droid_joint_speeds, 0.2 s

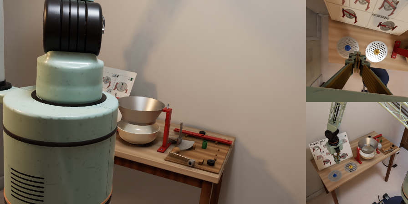R joints -35 50 109 0 22 36, 633 428 164, 0 0 -100, -1 -100 0, 0. Torso joints 275. Camera -732 -500 623, 91 31 -28, 35 -93 11

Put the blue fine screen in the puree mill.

[-0.10, 0.18, -0.13, 0.03, -0.06, 1.10, 0.78, 0.000]
